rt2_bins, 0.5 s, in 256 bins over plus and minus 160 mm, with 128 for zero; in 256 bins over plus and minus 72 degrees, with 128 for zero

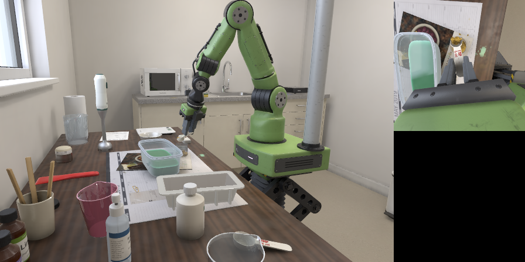R 295 -157 127, 11 -39 -92, -96 -27 0, 21. Camera 602 873 367, -31 -93 -22, -95 32 1

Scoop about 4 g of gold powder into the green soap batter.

0 135 131 137 128 127 124 224
